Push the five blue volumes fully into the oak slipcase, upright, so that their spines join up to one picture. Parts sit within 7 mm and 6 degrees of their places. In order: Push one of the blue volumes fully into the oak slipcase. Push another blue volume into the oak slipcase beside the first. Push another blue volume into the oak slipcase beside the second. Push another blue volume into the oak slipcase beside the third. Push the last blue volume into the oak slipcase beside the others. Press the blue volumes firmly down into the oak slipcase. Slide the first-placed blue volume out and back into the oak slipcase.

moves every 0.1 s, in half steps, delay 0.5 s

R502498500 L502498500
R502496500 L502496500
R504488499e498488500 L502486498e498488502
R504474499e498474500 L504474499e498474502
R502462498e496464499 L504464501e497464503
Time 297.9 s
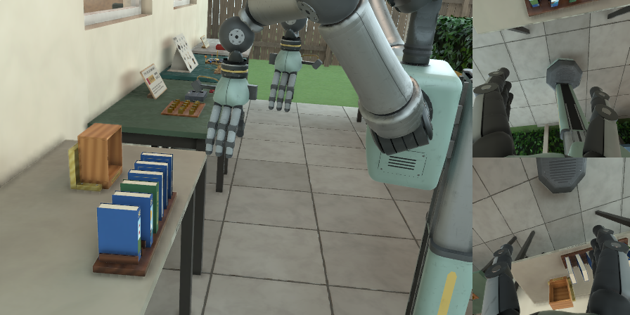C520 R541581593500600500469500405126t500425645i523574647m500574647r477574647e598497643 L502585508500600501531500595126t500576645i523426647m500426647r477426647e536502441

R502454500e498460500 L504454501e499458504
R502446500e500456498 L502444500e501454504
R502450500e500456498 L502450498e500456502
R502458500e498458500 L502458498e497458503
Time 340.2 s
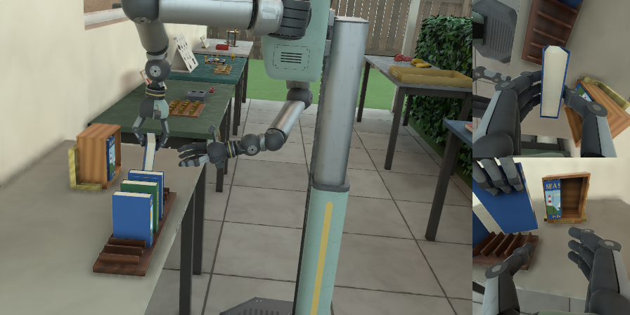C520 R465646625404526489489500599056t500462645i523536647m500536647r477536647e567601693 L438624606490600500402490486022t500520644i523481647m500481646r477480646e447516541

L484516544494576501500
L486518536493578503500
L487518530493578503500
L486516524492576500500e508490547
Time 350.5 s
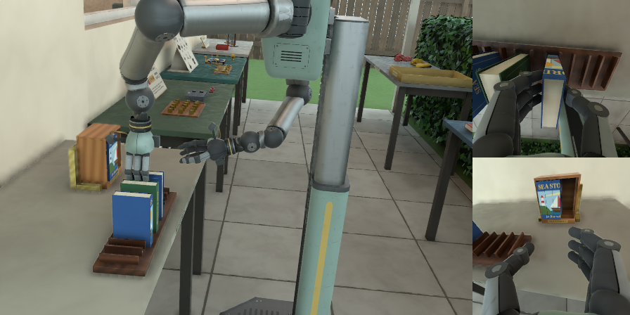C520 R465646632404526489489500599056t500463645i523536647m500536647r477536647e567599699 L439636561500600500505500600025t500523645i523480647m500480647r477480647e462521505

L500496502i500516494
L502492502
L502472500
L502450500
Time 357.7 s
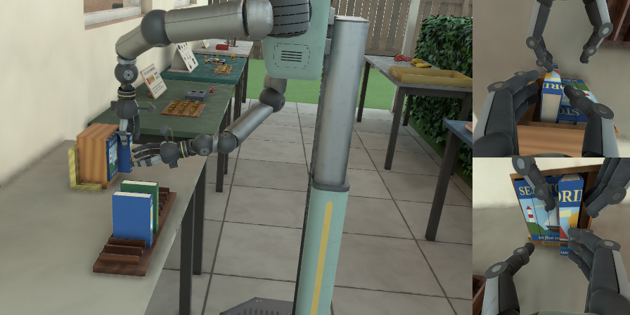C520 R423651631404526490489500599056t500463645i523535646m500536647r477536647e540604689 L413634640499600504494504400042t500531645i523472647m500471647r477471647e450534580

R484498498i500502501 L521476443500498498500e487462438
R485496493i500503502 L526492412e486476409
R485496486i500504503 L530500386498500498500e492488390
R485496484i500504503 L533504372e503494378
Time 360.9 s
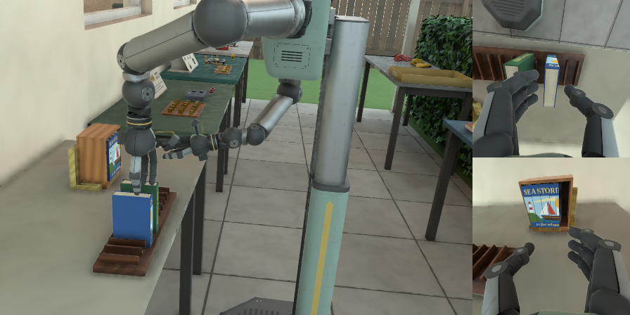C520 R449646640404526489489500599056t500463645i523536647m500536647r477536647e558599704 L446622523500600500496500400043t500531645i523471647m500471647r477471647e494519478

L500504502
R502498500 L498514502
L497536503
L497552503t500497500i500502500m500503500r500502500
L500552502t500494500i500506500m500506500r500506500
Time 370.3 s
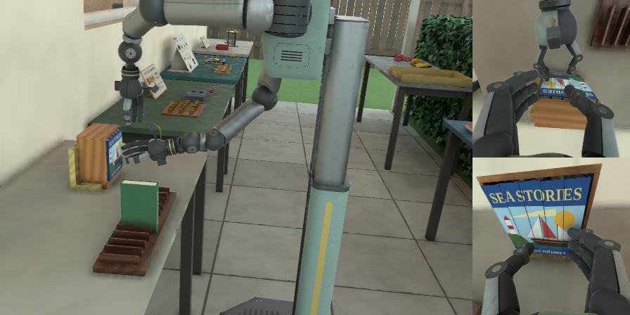C520 R413652638404526490490500600056t500463645i523534646m500536647r477536647e533603690 L416615641499600503493503400042t500531645i523471647m500471647r477471647e448517577

R581498494i500501500e546498525 L503482476
R599498496i500498499e559498521 L506490493
R604498495i500497499 L504496499
R594498494
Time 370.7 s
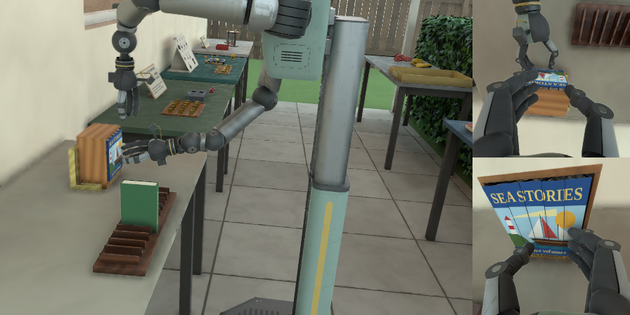C520 R413652637404526490490500599056t500463645i523536647m500536647r477536647e534603690 L415606626500600503493503400042t500531645i523471647m500471647r477471647e446511564

R562500496
R536500496
R521500497
R517498498
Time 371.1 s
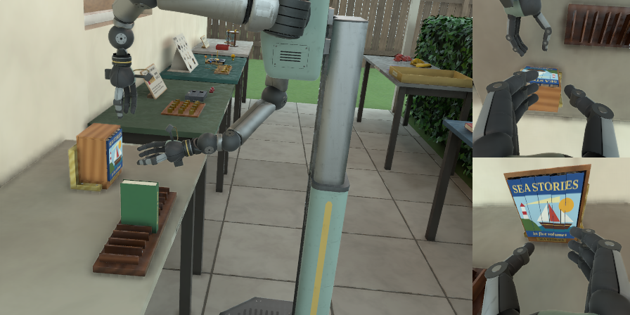C520 R431652636404526489489500599056t500463645i523538647m500536647r477536647e543603695 L415604622500600503493503400042t500531645i523471647m500471647r477471647e446508557

R513498499 L504498499500498500500
R510498500
L502498498500500500500
hold
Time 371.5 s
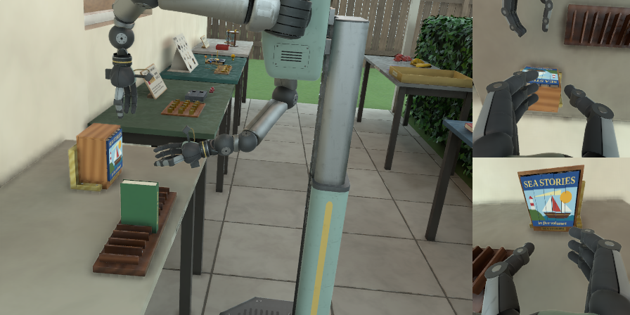C520 R443652635404526489489500599056t500463645i523537647m500536647r477536647e554602697 L414604622500600503493503400042t500531645i523471647m500471647r477471647e446508557

hold
hold
hold
R503498497 L504498501
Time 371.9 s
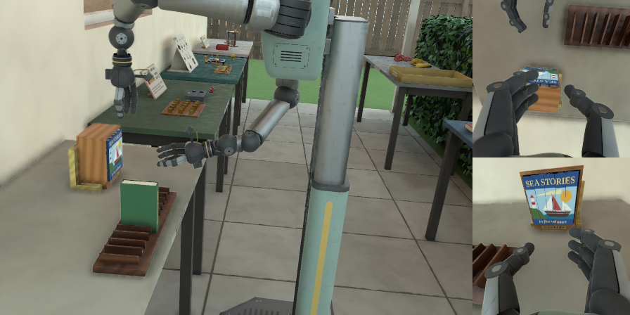C520 R445651635404526489489500599056t500463645i523537647m500536647r477536647e555602697 L415604622500600503494503400042t500531645i523471647m500471647r477471647e446508557

hold
L504498501
hold
hold
hold
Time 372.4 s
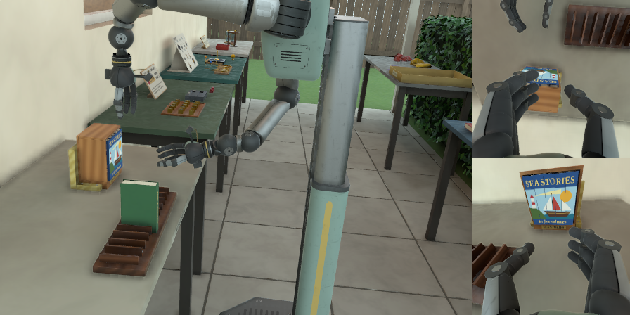C520 R445651635404526489489500599056t500463645i523537647m500536647r477536647e555602697 L414604622500600503493503400042t500531645i523471647m500471647r477471647e446508557

R493498496
R479498495
R451498491e458506486
R421498486e437508478
R402498482e427508467
R399498483e426506463
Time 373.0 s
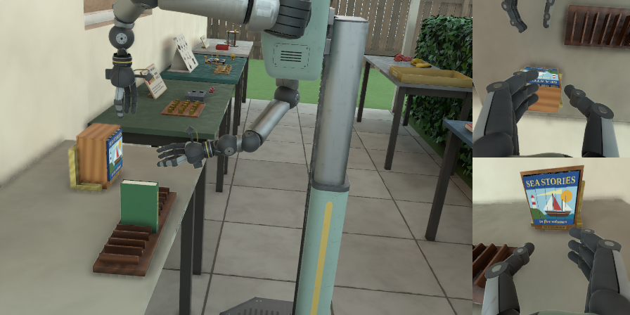C520 R445651635404526489489500599056t500463645i523537647m500536647r477536647e555602697 L415604622500600503493503400042t500531645i523471647m500471647r477471647e446508558

R415498485e438502467
R437498490e450498474 L504498499
R461498493
R476496499
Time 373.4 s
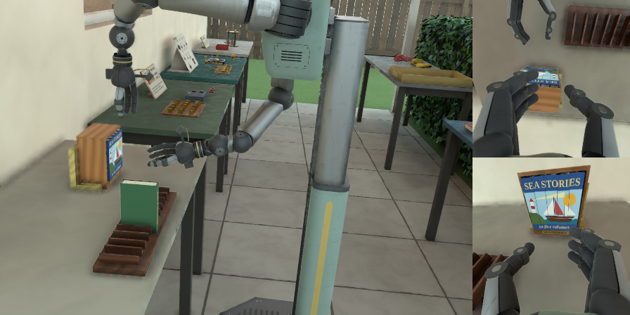C520 R432651633404526490489500599056t500463645i523537647m500536647r477536647e543603691 L415604622500600503493503400042t500531645i523471647m500471647r477471647e446508558

R485498501
R487498501
R482496500
R477496501
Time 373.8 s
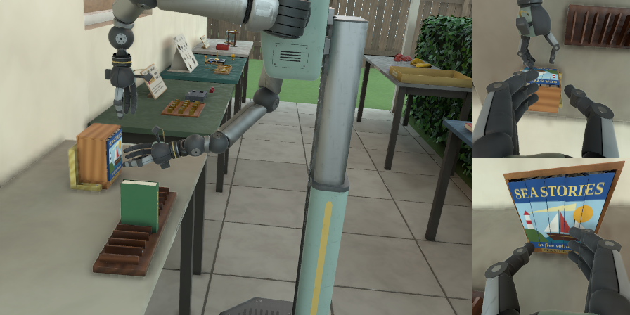C520 R414652630404526490489500599056t500463645i523537647m500536647r477536647e533603686 L415604622500600503493503400042t500531645i523471647m500471647r477471647e446508558

R476496499
R476496499
Ri500504504
Ri500505504
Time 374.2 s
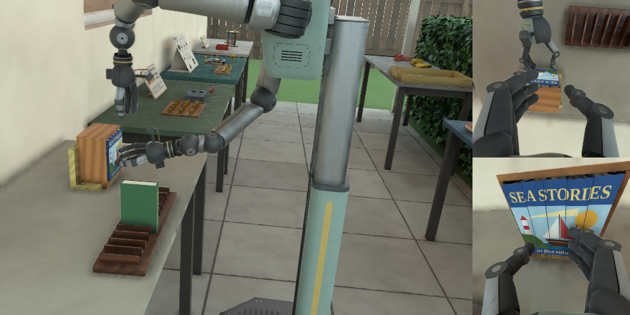C520 R412652630404526490490500599056t500463645i523535646m500536647r477536647e532603685 L415604622500600503493503400042t500531645i523471647m500471647r477471647e446508558

Ri500506505
Ri500507505
Ri500508505
R485496495i500509505
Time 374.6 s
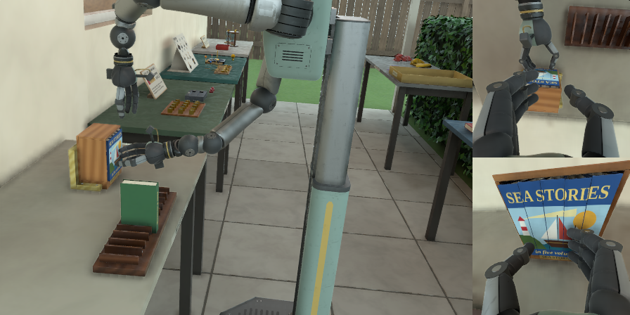C520 R412652631404525491491500600056t500463645i523533644m500536647r477536647e531603683 L415603622500600503493503400042t500531645i523471647m500471647r477471647e446508558

R495496495
R513496495i500509505
R530496494i500508503
R534498485e514502511
R527498469i500497498
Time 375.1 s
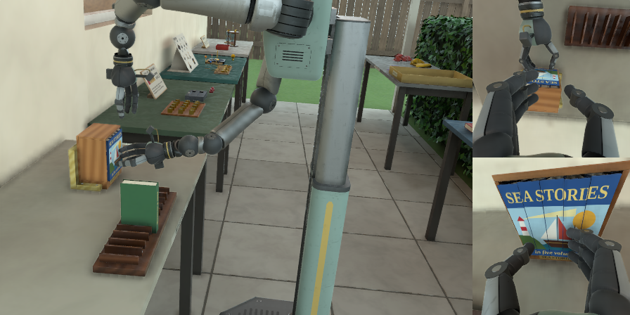C520 R412652631403525492492500600056t500463645i523533645m500536647r477536647e531604683 L415604622500600503493503400042t500531645i523471647m500471647r477471647e446508558

R508496444i500494497
R495498423
R487498421
R488500434
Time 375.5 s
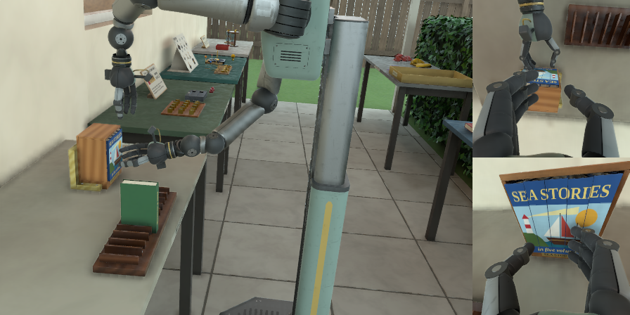C520 R415652629404526490490500599056t500463645i523542650m500536647r477536647e534604685 L414604622500600503494503400042t500531645i523471647m500471647r477471647e446508558

R486500460e473494463
R483498486
R478498499
R475498503
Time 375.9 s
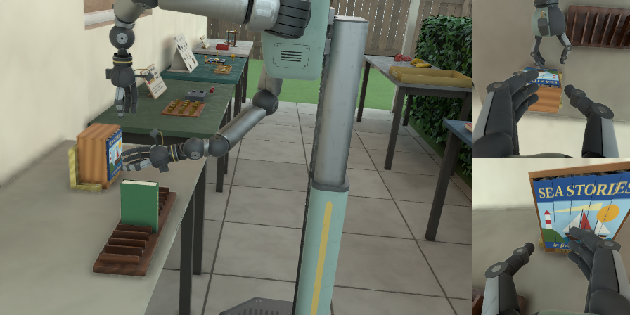C520 R416651616404526489489500599056t500463645i523536647m500536647r477536647e532604673 L415604622500600503493503400042t500531645i523471647m500471647r477471647e446508558

R477498503
R477498501
R478496499
R478496499i500503503
